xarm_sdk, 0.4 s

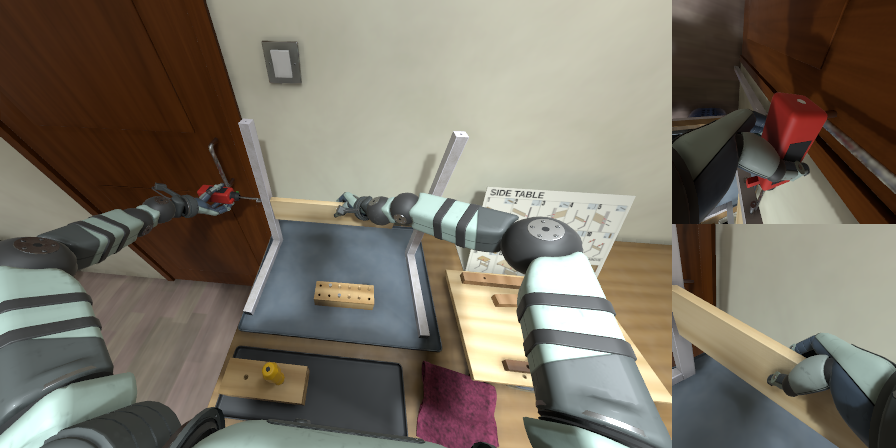R 639 57 192, 8 56 -82, 98 10 16, 9, tips 13 30 104, 19 52 107, 3 51 108, -10 49 103. L 677 437 211, 88 -46 10, -10 3 99, 34, tips 13 -12 106, 22 -56 107, 3 -60 106, -11 -61 102. Base. Head 6 48. Camera 136 11 699, 66 6 -74, 10 -100 0
right.set_servo_cartesian([638.8, 56.5, 192.3, 169.0, -32.9, 101.8])
right.set_gripper_position(94)
right.move_thumb(13.0, 30.0, 104.2)
right.move_index(19.2, 52.2, 106.8)
right.move_middle(2.6, 50.7, 107.7)
right.move_ring(-9.6, 49.3, 103.4)
left.set_servo_cartesian([676.7, 436.6, 210.6, 84.1, -1.1, 62.8])
left.set_gripper_position(355)
left.move_thumb(13.2, -11.7, 105.7)
left.move_index(21.8, -55.7, 107.4)
left.move_middle(3.4, -60.3, 106.3)
left.move_ring(-10.8, -60.5, 102.1)
base.move(0.0, 0.0, 0.0)
head.move(5.5, 47.8)

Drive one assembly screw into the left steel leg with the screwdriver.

right.set_servo_cartesian([636.9, 60.7, 194.8, 168.8, -33.3, 102.5])
right.set_gripper_position(0)
right.move_thumb(16.2, 76.3, 68.9)
right.move_index(13.7, 17.7, 86.4)
right.move_middle(3.9, 35.9, 100.3)
right.move_ring(-9.0, 41.7, 100.5)
left.set_servo_cartesian([677.1, 430.7, 211.9, 84.1, -1.1, 62.7])
left.set_gripper_position(199)
left.move_thumb(10.7, -28.7, 103.7)
left.move_index(19.1, -41.3, 103.6)
left.move_middle(3.4, -55.1, 104.7)
left.move_ring(-10.6, -54.5, 100.7)
base.move(-0.2, -0.1, 0.0)
